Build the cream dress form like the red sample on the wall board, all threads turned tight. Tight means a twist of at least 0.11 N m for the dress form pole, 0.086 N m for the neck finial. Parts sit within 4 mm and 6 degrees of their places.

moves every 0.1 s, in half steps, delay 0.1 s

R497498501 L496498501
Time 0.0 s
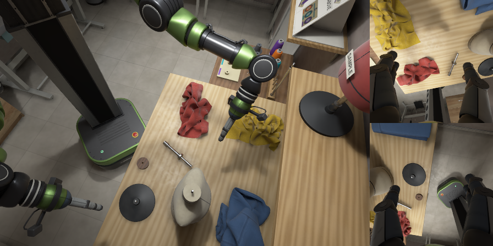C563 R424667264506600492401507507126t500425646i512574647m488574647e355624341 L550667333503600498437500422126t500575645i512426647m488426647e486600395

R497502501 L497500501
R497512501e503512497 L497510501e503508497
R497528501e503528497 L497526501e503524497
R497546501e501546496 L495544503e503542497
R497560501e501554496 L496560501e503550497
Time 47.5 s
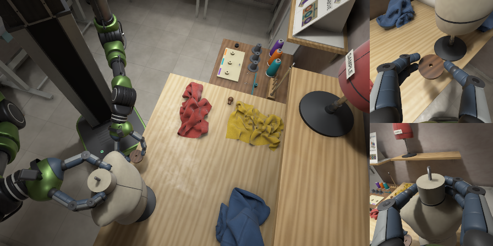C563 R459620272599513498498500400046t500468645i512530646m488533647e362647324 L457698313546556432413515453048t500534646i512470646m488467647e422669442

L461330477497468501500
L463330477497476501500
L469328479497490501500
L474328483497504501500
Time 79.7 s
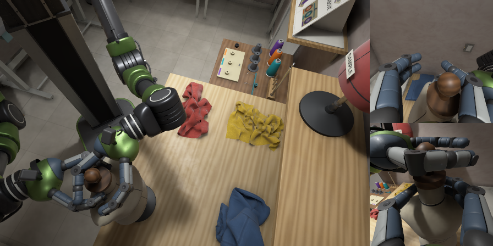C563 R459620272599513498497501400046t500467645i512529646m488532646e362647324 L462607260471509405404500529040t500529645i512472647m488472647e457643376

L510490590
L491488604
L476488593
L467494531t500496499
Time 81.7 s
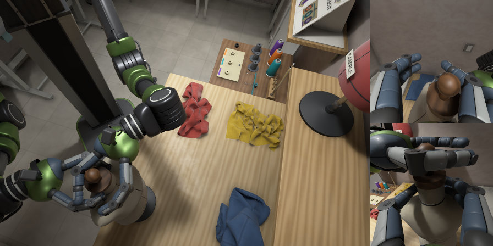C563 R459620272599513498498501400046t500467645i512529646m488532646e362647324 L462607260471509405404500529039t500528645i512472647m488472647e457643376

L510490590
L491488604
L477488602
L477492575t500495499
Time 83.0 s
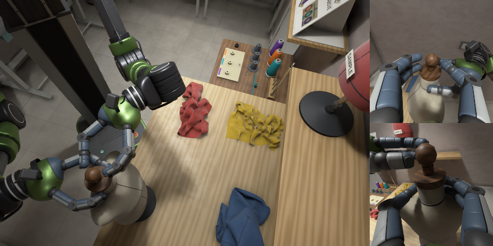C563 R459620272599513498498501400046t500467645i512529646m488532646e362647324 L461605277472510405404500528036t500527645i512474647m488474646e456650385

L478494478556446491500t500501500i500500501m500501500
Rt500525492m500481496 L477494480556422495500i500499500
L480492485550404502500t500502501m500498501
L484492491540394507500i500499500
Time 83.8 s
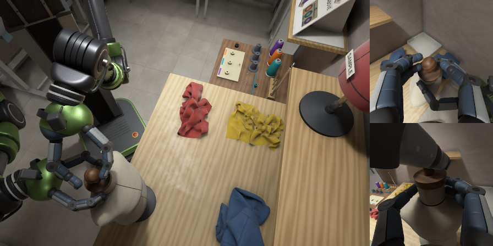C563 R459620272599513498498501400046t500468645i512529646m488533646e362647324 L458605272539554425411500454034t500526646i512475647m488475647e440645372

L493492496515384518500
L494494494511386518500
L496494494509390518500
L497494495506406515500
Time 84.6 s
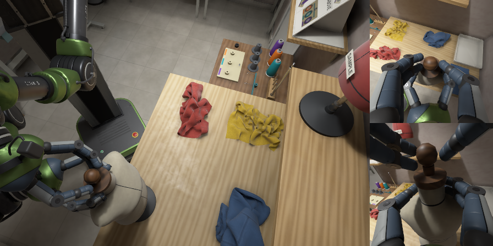C563 R459620272599513498498501400046t500468645i512530646m488533646e362647324 L458605272571570496494500400028t500523646i512477647m488478647e422626354

Lt500499500i500505500m500506500
Lt500498499i500501500m500502499
Lt500488495i500508497m500509496
Lt500477490i500515494m500516493
L503498505500504500500t500472486i500520491m500521491
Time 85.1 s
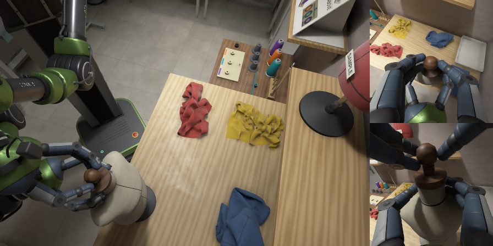C563 R459620272599513498498501400046t500468645i512530646m488533646e362647324 L457604272571571499499500400022t500520646i512481647m488481647e421624353

L502498507500522500500
L501498509500544500500
L501498511499574502500
L502498513499600502500
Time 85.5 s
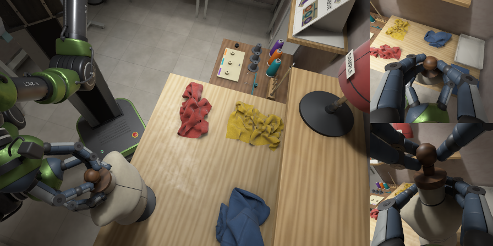C563 R459620272599513498498501400046t500468645i512530646m488533646e362648324 L458605272571571494490501400020t500518645i512482646m488482646e422626354

L506498515499616502500
L506498515498622499500
L506496513498612499500
L505496510498594499500
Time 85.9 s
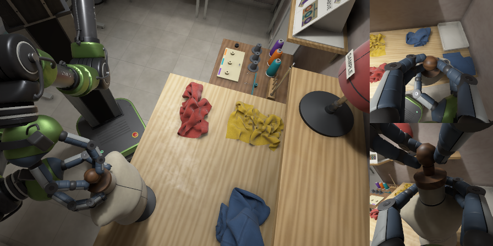C563 R459620272599513497497501400046t500468645i512530646m488533646e362647324 L458605272557571459441501419019t500518645i512482646m488482646e432635360

R499500504500500500500 L502496507497564501500
hold
hold
Rt500523493m500479495
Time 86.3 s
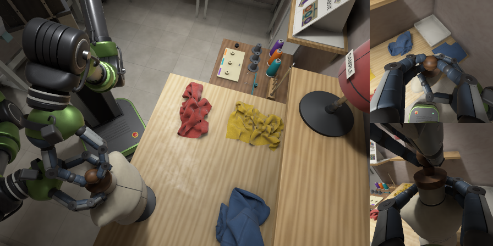C563 R459620272599513497497501400046t500468645i512530646m488533646e362648325 L458605273537571440414500449019t500518645i512482645m488483646e441636363

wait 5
L499494502
hold
hold
Rt500518496i500485497m500484497 Lt500480491i500515495m500515495
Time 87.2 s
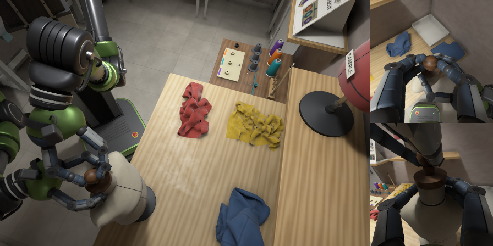C563 R459620272599513496496501400046t500468645i512530646m488533646e362648325 L458605273535571439413500450019t500519645i512482645m488483645e442636363

Rt500506499i500495499m500495499 Lt500493498i500505499m500505499
Rt500499500i500501500m500501500 Lt500501500i500499500m500499500
Rt500498500i500502500m500502500 L499496504t500502500i500498500m500498500
Rt500497500i500502500m500502500 Lt500503500i500497500m500497500
R501500504t500496500i500503500m500503500 L501500503500502500500t500504500i500496500m500497500
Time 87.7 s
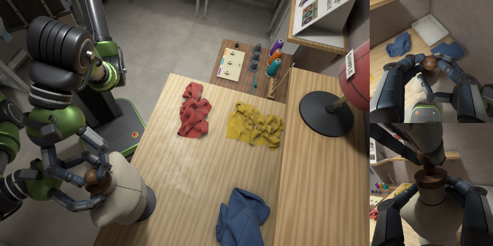C563 R459620272599513497497501400051t500466645i512532646m488535646e362648325 L458604273535571438413500451024t500521645i512480646m488480646e442636363

Rt500491500i500511500m500509500 L501500503t500509500i500492500m500491500
Ri500511500m500509500 Li500493500m500491500
Rt500494500i500507500m500505500 Lm500494500
Rm500501500 Li500497500
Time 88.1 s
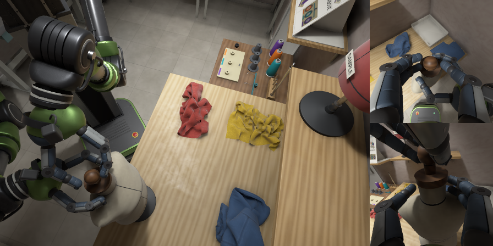C563 R459621272599513497497501400066t500459645i512541646m488543646e362648325 L458604273534571438413500451039t500528645i512473646m488473646e442636363

R497496503m500499500 L498498506t500501500
R487496502 L494490513
R472494503 L489478522500498500500
R442492504 L473456537500492500500
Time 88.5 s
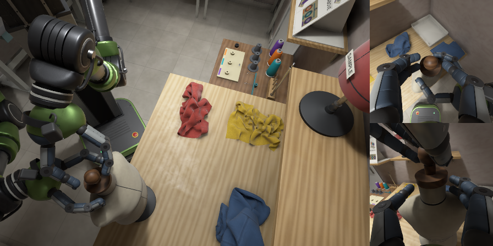C563 R458620272599513497497501400070t500456645i512543646m488544646e362648324 L458604273534571438413500451043t500530645i512470646m488471646e442636363

R415488510500504500500 L458440549500480500500
R395492524500518500500 L441436544500460500500
R391500544500536500500 L429444531500438500500
R403514565500552500500 L420456513500422500500
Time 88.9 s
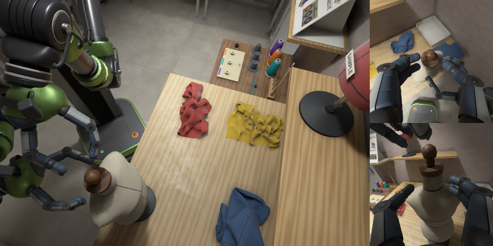C563 R446619274599513493493501400070t500456645i512543646m488543646e356651327 L452596279541571443419500442043t500531645i512470646m488471646e438634361

R419522580500562500500 L417464502500414500500
R433526587500564500500 L419472496501414498500
R441524588498558499500 L424474494501422498500
R451518572498544499500 L434476495499440497500
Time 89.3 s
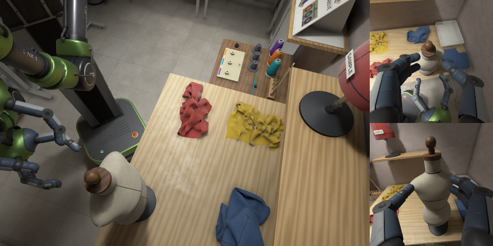C563 R433623284592514463462501407070t500456645i512543646m488543646e345664348 L440591280561572466451500413043t500531645i512470646m488471646e421628355

R461512554498528499500 L448478499499460497500
R477506532 L468486502499478497500
L484492503
R497502508500502500500 L495496503498496499500
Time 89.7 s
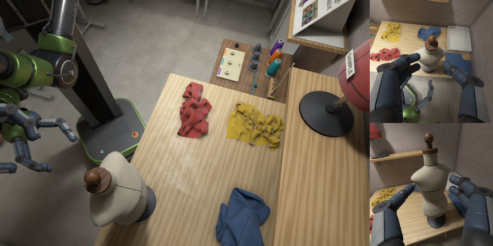C563 R427625291585514449448500414070t500456645i512543646m488543646e337669365 L432588279568571480471501404043t500531645i512470646m488471646e409622353

R501500504
hold
hold
hold
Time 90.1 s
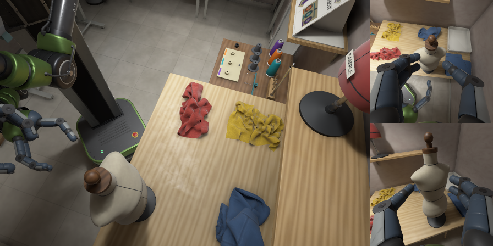C563 R427625292584514448448500415070t500456645i512543646m488543646e336669366 L432588279568571480472500404043t500531645i512470646m488471646e408621353

hold
L503500503
R503500503 L505502504
hold
hold
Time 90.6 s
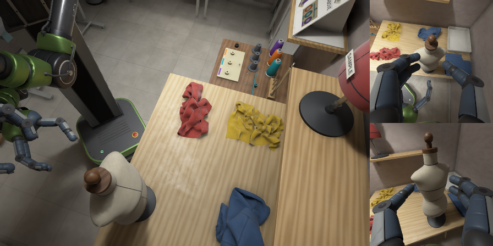C563 R427625292584514448448500415070t500456645i512543646m488543646e336669366 L432588279568570480472500404043t500531645i512470646m488471646e408621353

hold
hold
hold
hold
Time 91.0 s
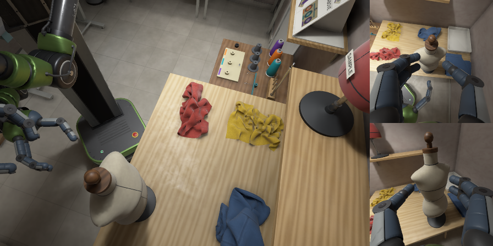C563 R427626292585514448448500415070t500456645i512543646m488543646e336669366 L432588279568570480472500404043t500531645i512470646m488471646e408622353

hold
hold
hold
hold
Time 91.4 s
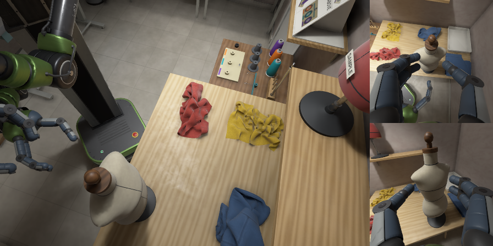C563 R427626292585514448448500415070t500456645i512543646m488543646e336669366 L432588279568570480472500404043t500531645i512470646m488471646e408622353

hold
hold
hold
hold
hold
hold
hold
L501498504
done
